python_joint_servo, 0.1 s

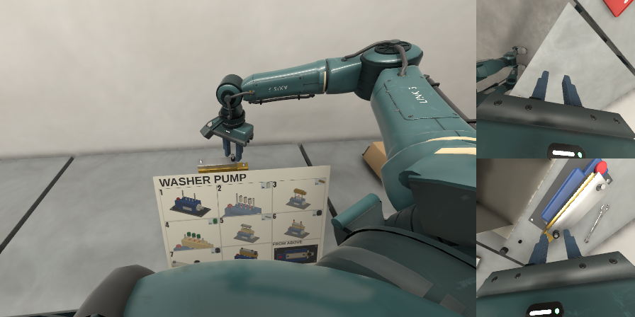R joints 100 48 -110 100 -86 77 113, 471 -235 188, 0 0 -100, 88 47 0, 31. L joints 120 62 -122 94 -77 84 -62, 468 372 269, 0 1 -100, 100 0 0, 28. Torso joints 479. Base. Head -30 45. Camera 100 -40 589, 61 -35 -71, -50 -87 0
right.servo_j([1.738, 0.836, -1.911, 1.742, -1.494, 1.344, 1.964])
right.gripper.move(0.031)
left.servo_j([2.091, 1.077, -2.130, 1.645, -1.344, 1.469, -1.082])
left.gripper.move(0.028)
torso.move(0.479)
base.move(0.000, 0.000, 0.000)
head.move(-0.519, 0.784)

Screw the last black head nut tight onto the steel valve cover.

right.servo_j([1.814, 0.893, -1.916, 1.791, -1.449, 1.394, 1.896])
left.servo_j([2.092, 1.077, -2.130, 1.646, -1.344, 1.470, -1.081])
